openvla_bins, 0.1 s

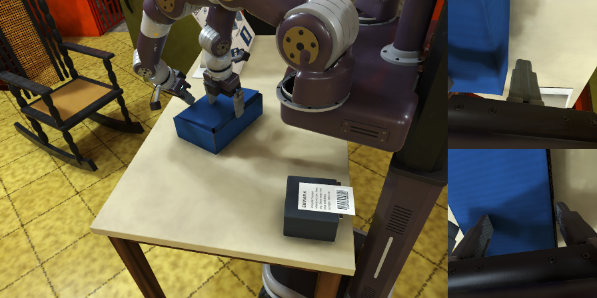R 6 -132 968, 12 60 79, 77 45 -46, 94. L -111 -161 1059, 46 34 82, -76 -34 56, 0. Base. Camera 634, -11 -75 -66

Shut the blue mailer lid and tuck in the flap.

128 128 128 128 128 128 255 128 128 128 128 128 128 0 128 128 128
